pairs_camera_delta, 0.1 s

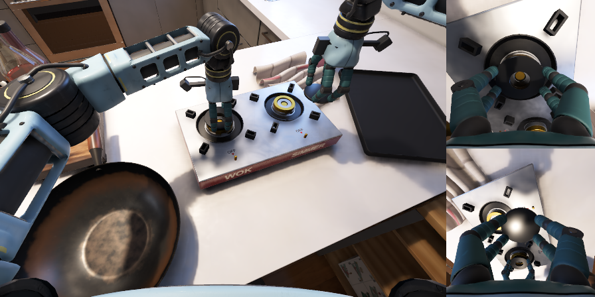R 236 -145 496, -1 56 83, 2 83 -56, 42, tips 20 -28 130, 19 30 130, -19 30 130, -19 -29 130. L -11 -93 581, 0 58 82, -11 -81 57, 67, tips 19 40 130, 19 -42 131, -19 -42 131, -19 41 131. Base. Head 0 55. Camera 523, 0 -57 -82

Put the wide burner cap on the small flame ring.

R: position x=+0 y=+0 z=+0 rotation rx=+0.0 ry=+0.1 rz=-0.1 grip=-15 thumb thumb_x=-1 thumb_y=+24 thumb_z=-8 index index_x=+0 index_y=-39 index_z=-17 middle middle_x=+0 middle_y=-38 middle_z=-16 ring ring_x=+0 ring_y=+38 ring_z=-17 | L: position x=+0 y=+4 z=+4 rotation rx=+0.0 ry=-0.1 rz=+0.1 grip=-15 thumb thumb_x=-1 thumb_y=-31 thumb_z=-6 index index_x=+6 index_y=+47 index_z=-14 middle middle_x=+6 middle_y=+47 middle_z=-16 ring ring_x=+6 ring_y=-46 ring_z=-15 | base forward=+0 left=+0 turn_left=+0.0
